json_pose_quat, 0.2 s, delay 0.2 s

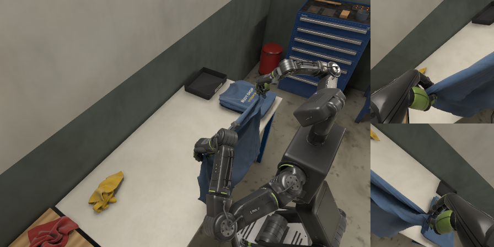R 366 -289 352, -5 -1 -100, 100 0 -5, 0, tips 16 43 122, 21 58 125, 4 58 125, -13 54 122, -28 55 109. L 372 261 386, -5 -1 -100, -100 1 5, 0, tips 16 -43 122, 21 -58 125, 4 -58 124, -13 -54 122, -28 -57 109. Base. Camera 15 814 1294, 44 -53 -73, -80 -60 -6
{"right": {"position": [0.366, -0.289, 0.352], "rotation": [0.016, -0.706, -0.707, 0.023], "gripper": 0.000, "thumb": [0.016, 0.043, 0.122], "index": [0.021, 0.058, 0.125], "middle": [0.004, 0.058, 0.125], "ring": [-0.013, 0.054, 0.122], "little": [-0.028, 0.055, 0.109]}, "left": {"position": [0.372, 0.261, 0.386], "rotation": [0.019, 0.704, -0.710, -0.015], "gripper": 0.000, "thumb": [0.016, -0.043, 0.122], "index": [0.021, -0.058, 0.125], "middle": [0.004, -0.058, 0.124], "ring": [-0.013, -0.054, 0.122], "little": [-0.028, -0.057, 0.109]}, "base": [0.000, 0.000, 0.000]}

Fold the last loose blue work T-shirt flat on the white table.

{"right": {"position": [0.368, -0.289, 0.351], "rotation": [0.015, -0.706, -0.707, 0.023], "thumb": [0.016, 0.051, 0.119], "index": [0.021, 0.052, 0.123], "middle": [0.004, 0.055, 0.124], "little": [-0.027, 0.056, 0.109]}, "left": {"position": [0.374, 0.262, 0.385], "rotation": [0.020, 0.704, -0.710, -0.015], "thumb": [0.016, -0.050, 0.119], "index": [0.021, -0.051, 0.123]}, "base": [0.102, -0.001, 0.000]}
